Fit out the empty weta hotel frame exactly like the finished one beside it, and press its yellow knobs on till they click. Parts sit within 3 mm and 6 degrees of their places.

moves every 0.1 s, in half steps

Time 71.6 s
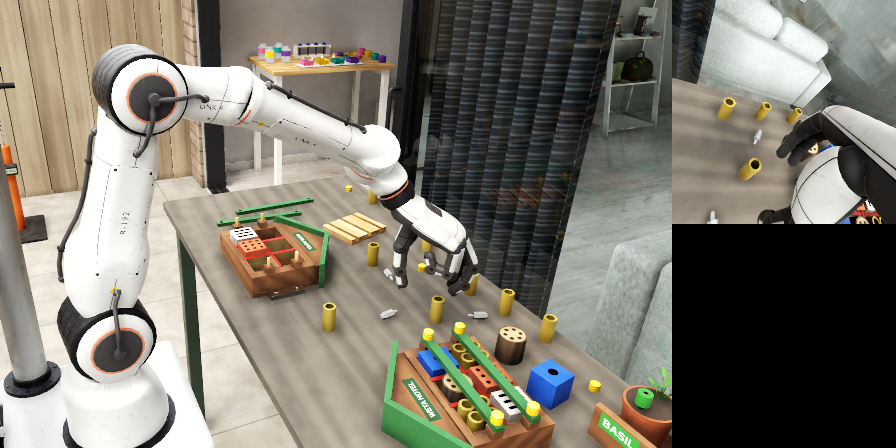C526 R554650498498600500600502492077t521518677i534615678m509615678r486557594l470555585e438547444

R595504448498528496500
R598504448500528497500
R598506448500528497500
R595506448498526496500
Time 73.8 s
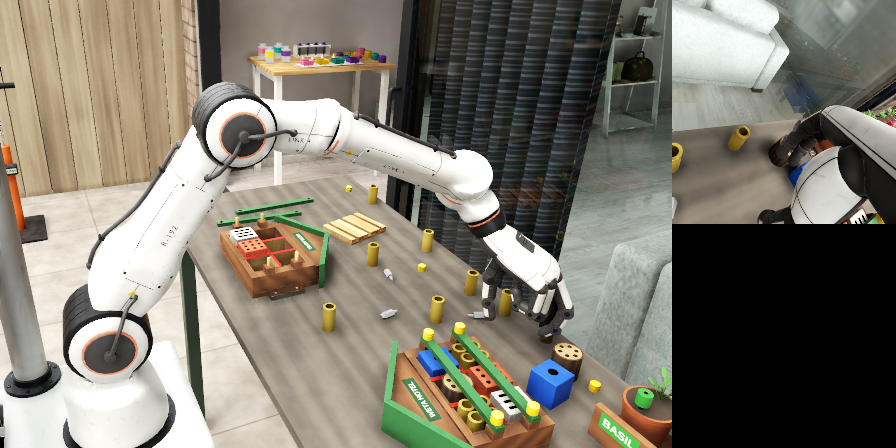C526 R591656479500600500592500461077t521517677i534615678m509615678r486557594l470555585e467560451

R552496466500506500500
R564494460500512500500
R567494460500514500500
R562498463500512497500
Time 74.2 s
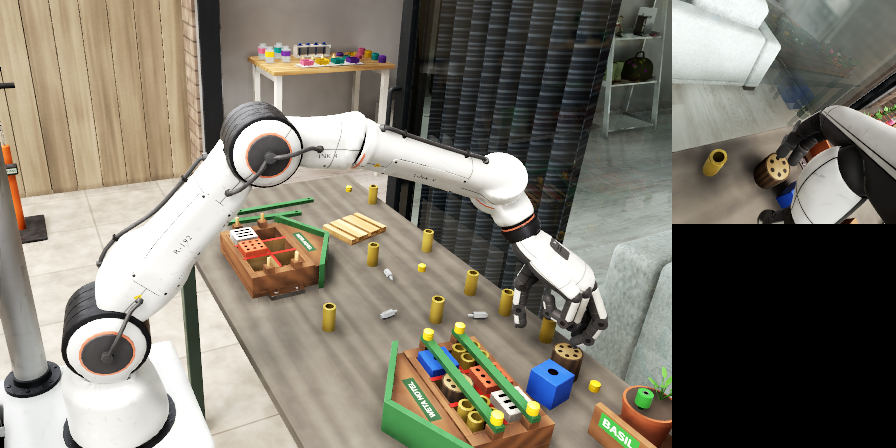C526 R605655471499600500589501455077t521517677i534615678m509615678r486557594l470555585e477568451

R546502471500506497500
R530504480
R514502491
hold
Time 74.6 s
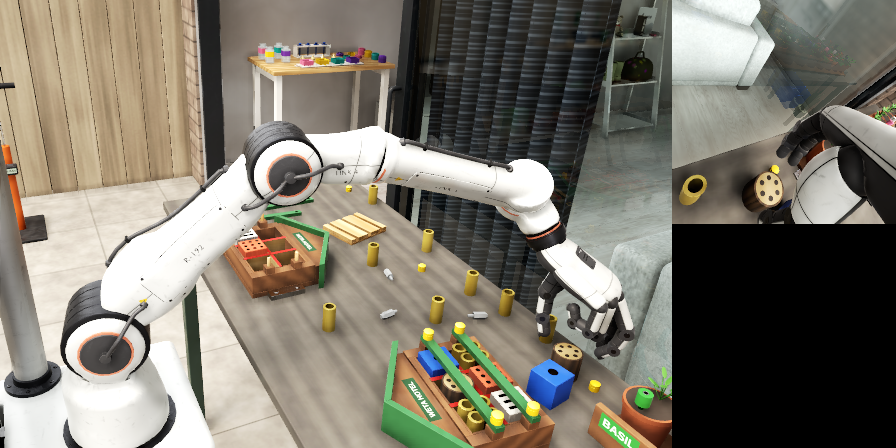C526 R612656467499600500588501452077t521517677i534615678m509615678r486557594l470555585e483573450

hold
hold
R498516499t500508500i500495500m500495500
R498532499
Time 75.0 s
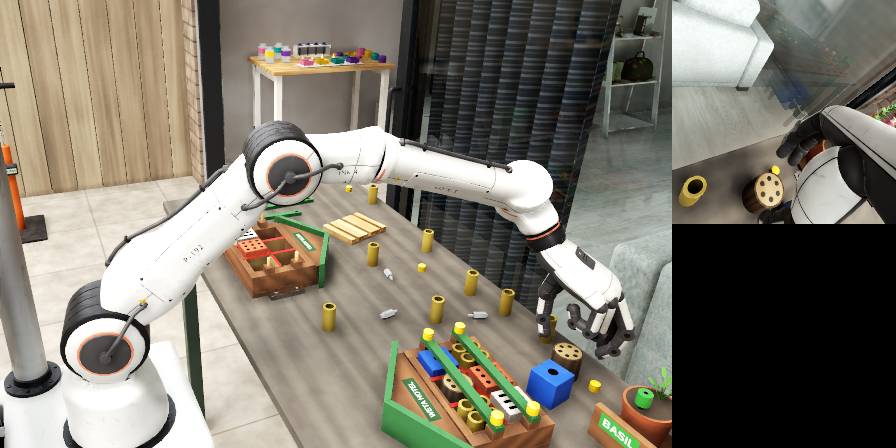C526 R612657467500600500588500452074t521519677i534614678m509614678r486557594l470555585e483573450

R498538499498498499500i500495500m500495500
R498528499t500504500i500495500m500495500
R498514499t500504500i500495500
R498502499t500504500i500495500m500495500
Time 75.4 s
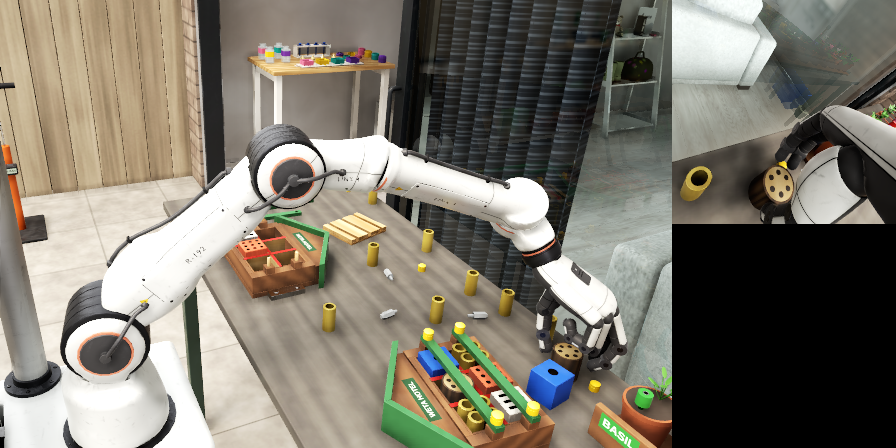C526 R612664467500600499588500453061t521526677i534608678m509608678r486557594l470555585e484574451

Rt500504500i500495500m500496500
Rt500504500i500495500m500496500
Rt500505500i500495500m500496500
Rt500505499i500495500m500496500
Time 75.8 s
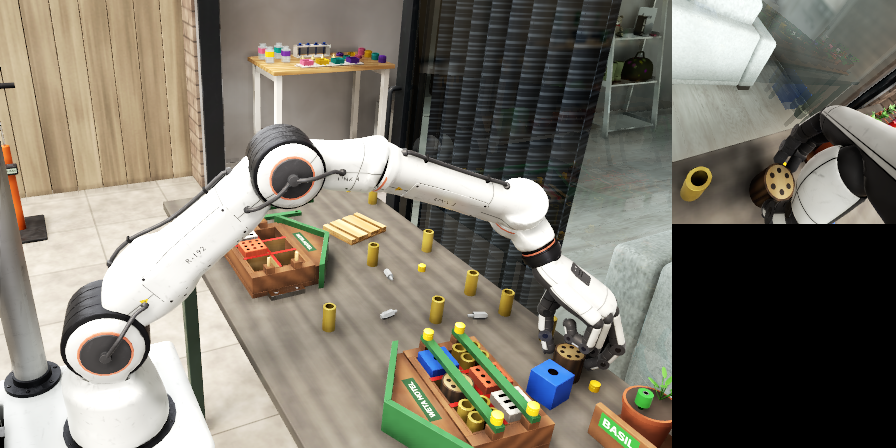C526 R612664467500600499588499453049t522531677i534601678m509602678r486557594l470555585e484574451

Rt500500499i500499500m500496500
Rm500500501
Rt500509499i499496499m500498499r500501499l500500499
Rt501518497i499492498m500495498r500500496l501500496
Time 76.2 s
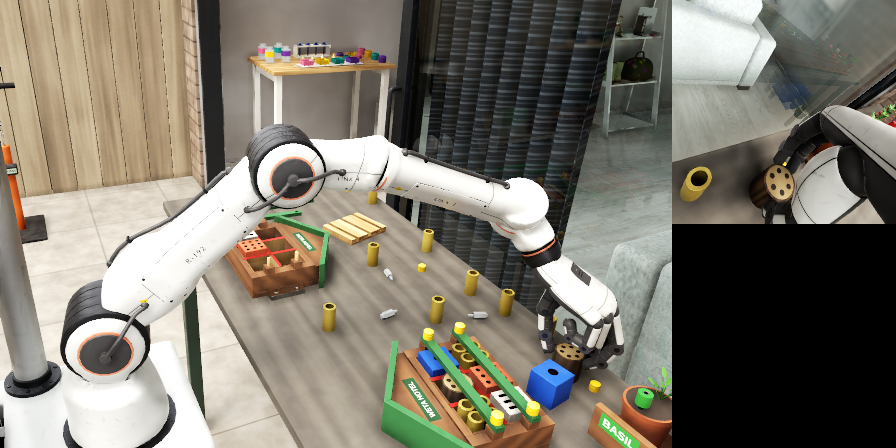C526 R612664467500600499588499453049t521530676i534600678m509600678r486557594l470555585e484574451

Rt502522496i499490498m500491497
Ri499489498r500500496l501501496
Rm500491497r500500496l501501496
R497494500r500500496
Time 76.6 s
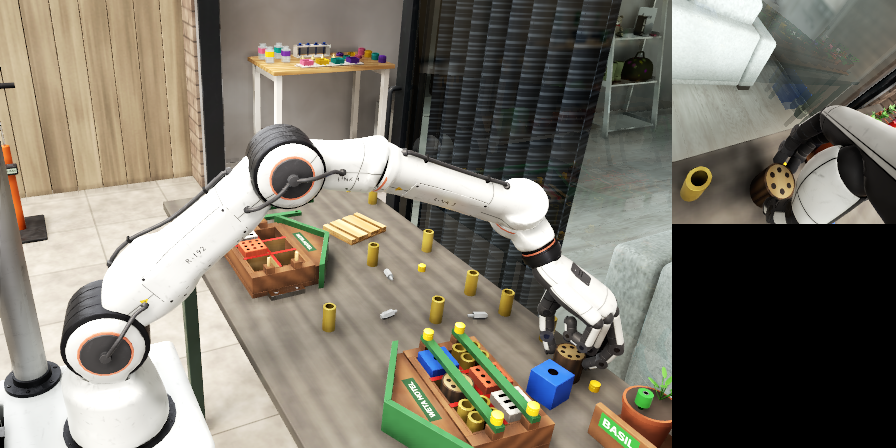C526 R612664467500600499588499453045t521534677i534600678m509600678r486557588l470556579e484574451

R493474502r500501496l500501497
R487452508r500501496l500501497
R470430518
R452426529r499501496l500501497
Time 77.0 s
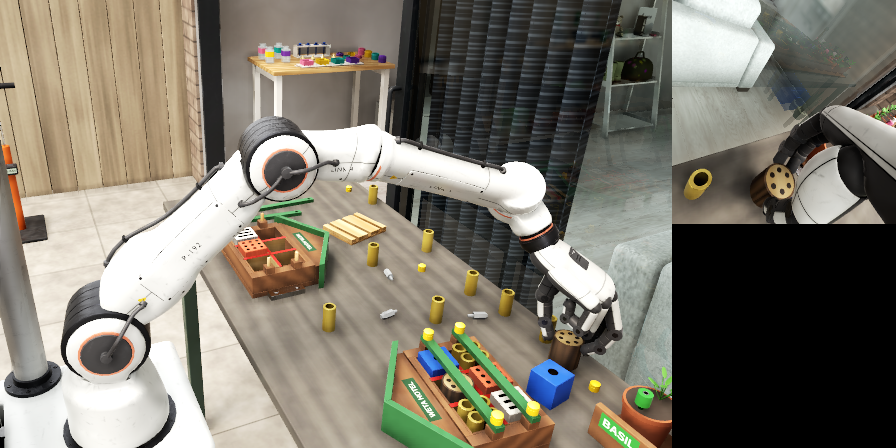C526 R611657468501600500588499453045t521534677i534600678m509600677r487557584l470557576e480570451

R432442545503502500500
R415468555
R409488560503502500500r500502499l500501499
R405490562
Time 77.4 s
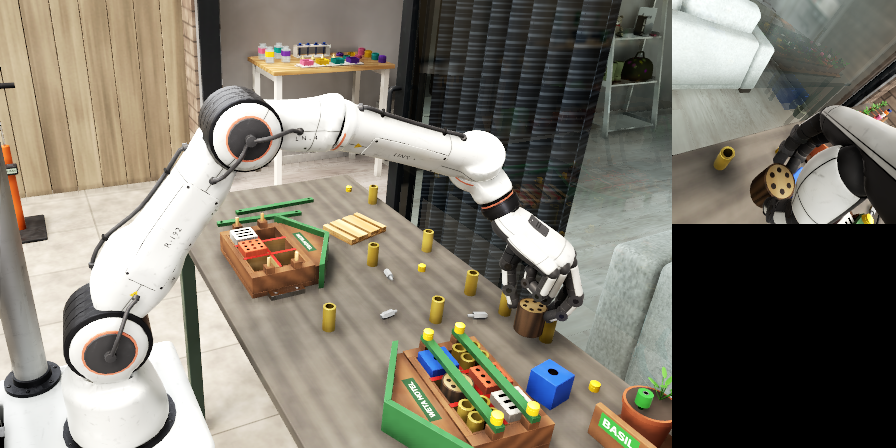C526 R593647480502600501588499452045t521534677i534600678m509600677r486558581l469559573e467560452

R405490562503502502500
R408490561503502502500r499502499
R409492560503502502500
R407492559503502502500
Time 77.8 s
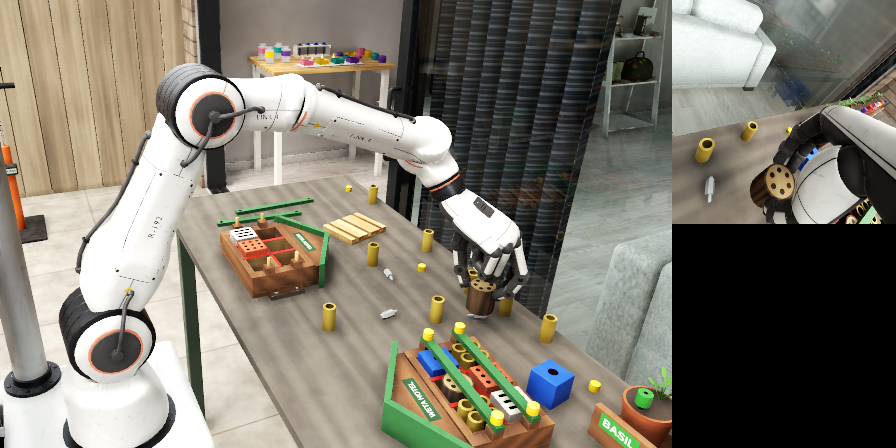C526 R573645493503600503587499451045t521534677i534600678m509600677r486561580l469559573e454553452

R407490559503502502500
R406490560503502502500
R406490560503502502500
R409492560503502502500
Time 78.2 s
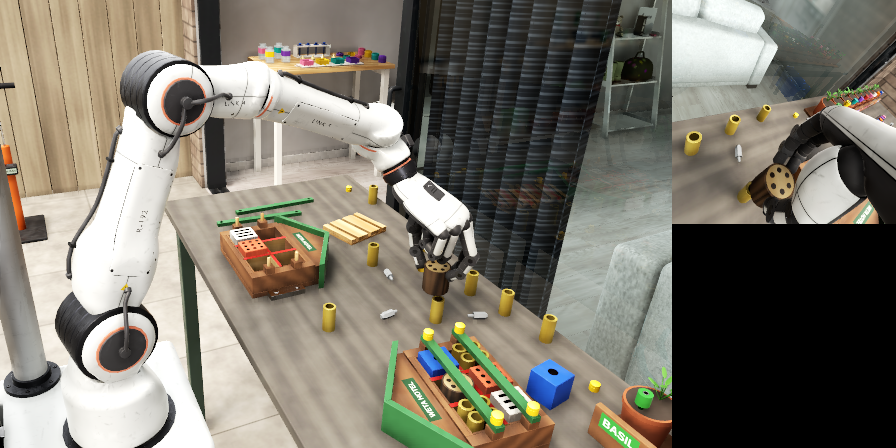C526 R553643506504600505586499449045t521534677i534600678m509600677r485561580l469559573e444550451

R406492560503502502500
R406490560503500502500
R406490560503500502500
R406492560503502502500
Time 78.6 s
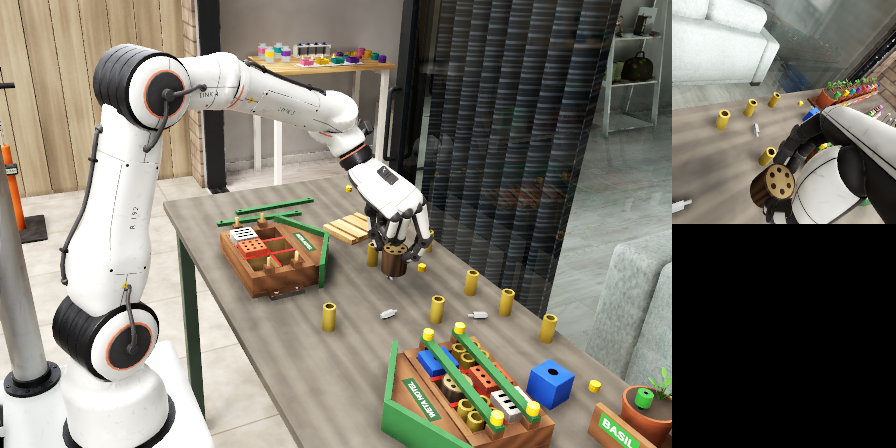C526 R533641519505600507585500448045t521534677i534600678m509600677r485561580l469559573e436548451

R406492560504502501500
R409490560
R407490559503502502500
R406492560503502502500
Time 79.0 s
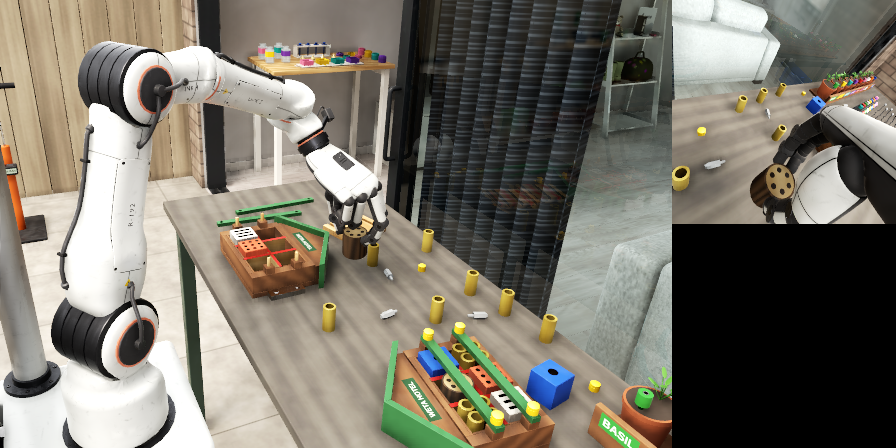C526 R513639532506599509584500446045t521534677i534600678m509600677r485561580l469559573e431548452

R407492559503500502500
R406490560503500502500
R406490560505502504500
R406492560503502502500
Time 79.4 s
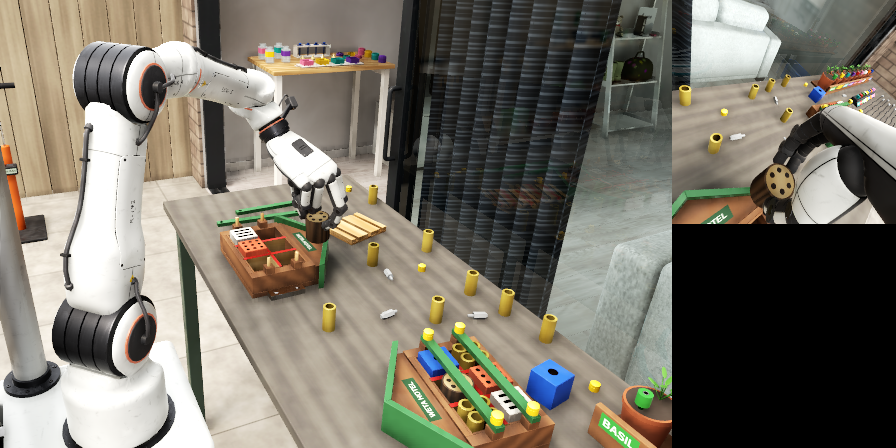C526 R493637545506599511584501445045t521534677i534600678m509600677r485561580l469559573e428548456

R409494560504502501500
R413502558
R430524545
R454544529
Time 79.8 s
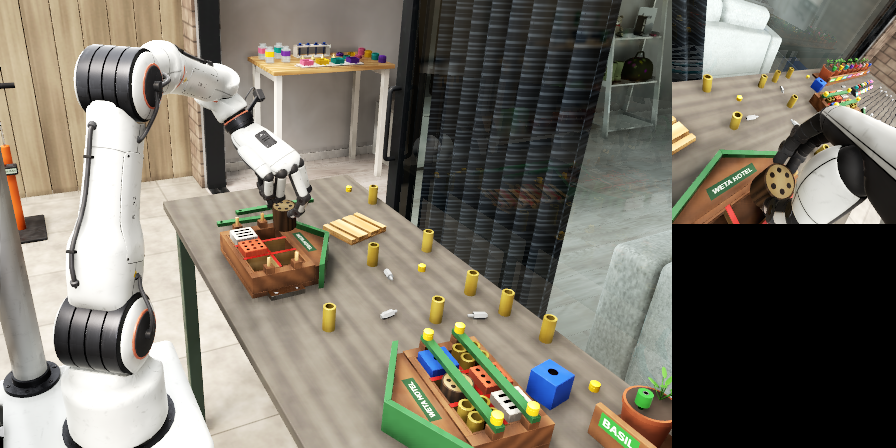C526 R477638556507599513583501444045t521533677i534600678m509600677r485561580l469559573e425551464

R478548513
R493542502
R501522498
R500506497502500501500
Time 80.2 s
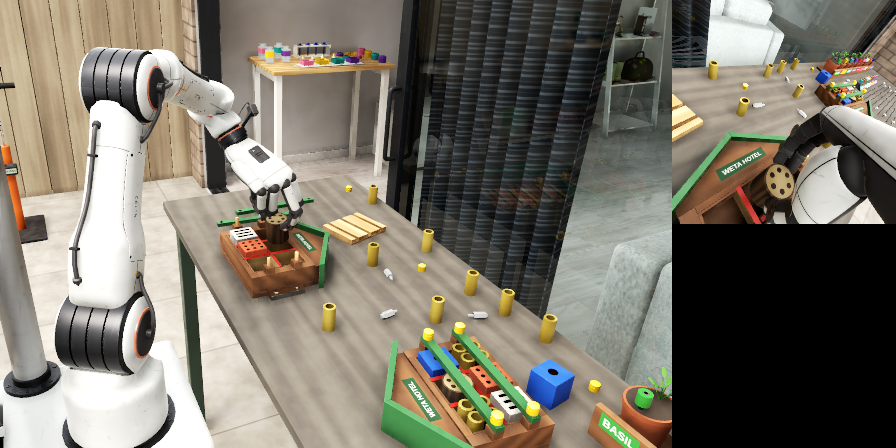C526 R473647559506599513583502444045t521534677i534600678m509600677r485561580l469559573e425552467

hold
hold
R501498498
hold
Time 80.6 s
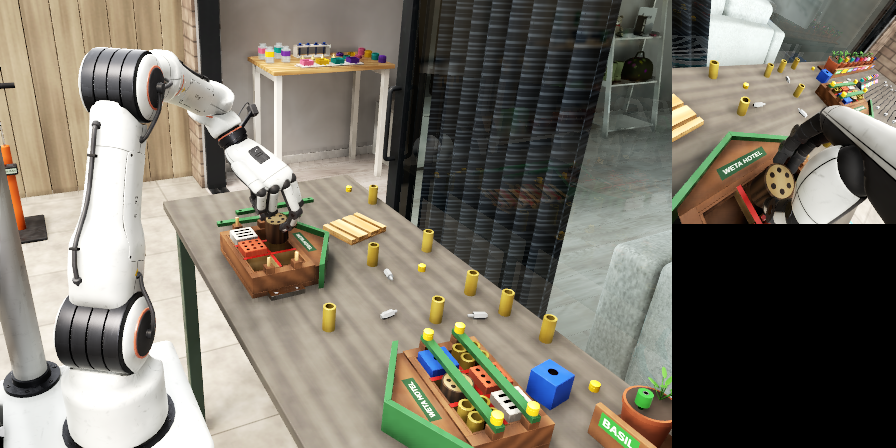C526 R473647559506599513583502444045t521534677i534600678m509600677r485561580l469559573e425552467

R502498497
R502498497
R502498497
hold
hold
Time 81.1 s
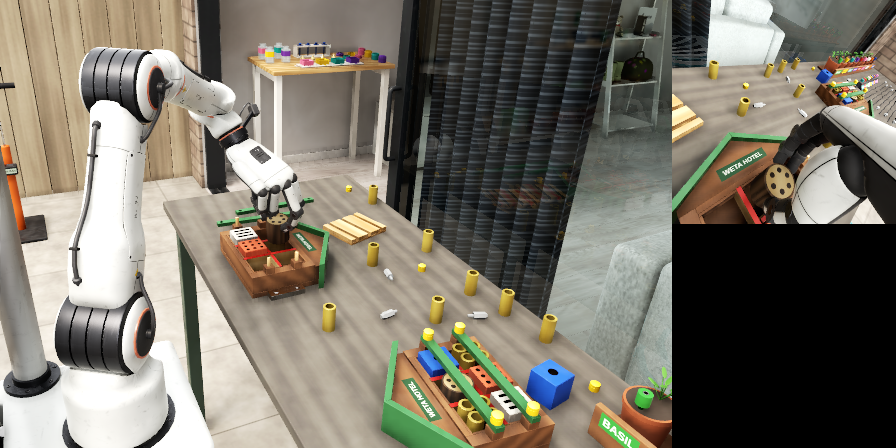C526 R473647559506599513583502444045t521534677i534600678m509600677r485561580l469559573e425552467

R500504497
R499512494500500497500
R499514494501500496500
R501512496
